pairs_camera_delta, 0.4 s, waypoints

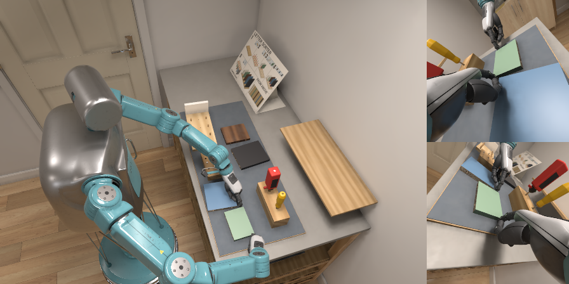R 160 441 1188, 0 63 77, 24 -75 61, 0, tips 32 78 94, 28 109 122, 5 40 64. L 86 243 1348, 0 62 78, -72 -54 44, 0, tips 33 -78 94, 29 -108 122, 5 -40 64. Base. Camera 1219, 0 -63 -78

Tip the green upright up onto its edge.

R: position x=-1 y=-3 z=+1 rotation rx=+0.0 ry=+0.0 rz=-0.1 thumb thumb_x=+1 thumb_y=+0 thumb_z=+0 index index_x=+0 index_y=+1 index_z=-1 middle middle_x=+0 middle_y=-1 middle_z=+0 | L: position x=+0 y=+2 z=-4 rotation rx=-0.3 ry=+0.3 rz=+0.9 thumb thumb_x=+0 thumb_y=+0 thumb_z=+0 index index_x=+0 index_y=-2 index_z=-1 middle middle_x=+0 middle_y=+0 middle_z=+0 | base forward=+0 left=+0 turn_left=+0.0
